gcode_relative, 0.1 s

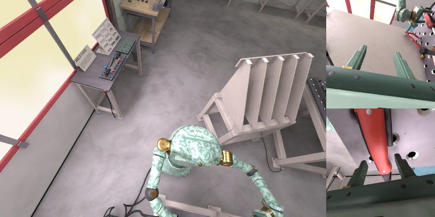R 560 -101 30, -4 -30 -95, 100 7 -6, 62. L 450 356 346, 50 -86 0, -1 -1 -100, 62. Base. Camera 340 -282 1351, -49 -1 -87, -17 98 8

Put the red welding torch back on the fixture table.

T1 G91 G1 X-0.1 Y-0.3 Z14.3
